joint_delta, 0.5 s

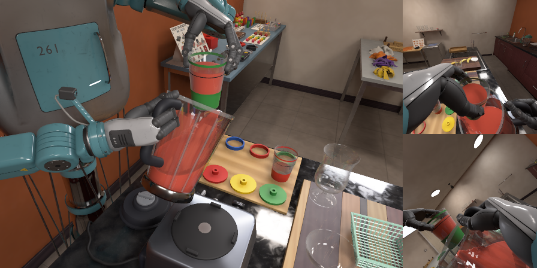R joints 34 32 -56 104 71 3 58, 465 24 393, 0 100 6, 98 -1 18, 0, tips 45 53 117, 21 40 66, 5 40 64. L joints 67 40 -51 130 43 -97 108, 464 114 460, 28 -53 -80, -88 -47 0, 66, tips 14 -6 124, 21 -87 125, 4 -87 125. Torso joints 570. Base. Camera 793 -310 651, -51 65 -56, 76 64 5

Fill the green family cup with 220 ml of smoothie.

R491496516506500485492500t480516494i500503498m500502497 L635445404416588401466485t502478498i500514499m501507500 T499
